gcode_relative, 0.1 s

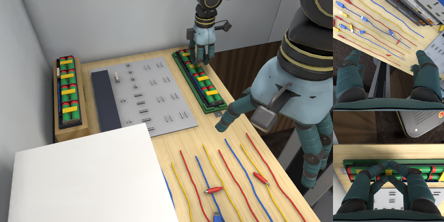R 109 -447 46, 0 0 -100, 50 87 0, 0, tips 18 -5 131, 19 8 131, -19 6 131, -19 -7 131. L 457 -85 268, 0 0 -100, 0 -100 0, 112, tips 19 66 131, 19 -66 131, -19 -66 131, -19 66 131. Base. Camera 716 -43 561, -51 -46 -73, -68 73 0

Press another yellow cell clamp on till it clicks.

T1 G91 G1 X0.2 Y0.5 Z-3.0
T2 G91 G1 X-0.2 Y0.6 Z0.2
